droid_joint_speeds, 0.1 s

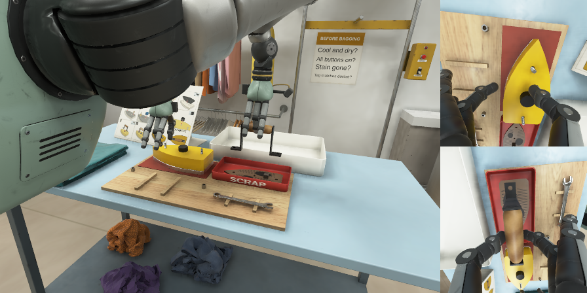R joints 117 30 -126 75 -76 28 -47, 625 -283 190, -2 0 -100, -100 2 2, 22, tips 0 -20 144, 23 84 143, 0 20 146, -23 81 144. L joints 105 9 -113 79 -71 18 -20, 585 31 122, 1 -2 -100, 100 0 1, 49, tips 0 34 145, 23 -96 135, 0 -33 147, -23 -96 135. Torso joints 708. Base. Camera -168 -405 417, 89 28 -35, 31 -95 3

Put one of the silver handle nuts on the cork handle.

[-0.13, -0.38, 0.24, -0.01, 0.00, -0.02, 0.43, 0.94, 0.000, 0.000, 0.000, 0.000, 0.000, 0.000, 0.000, 0.000, 0.000, 0.000, 0.000, 0.000, 0.06, 0.65, 0.05, 0.88, -0.01, -0.27, 0.19, 0.60, 0.000, 0.000, 0.000, 0.000, -0.014, -0.010, 0.000, 0.000, 0.000, 0.000, -0.010, -0.009, 0.004, 0.000, 0.000, 0.00]
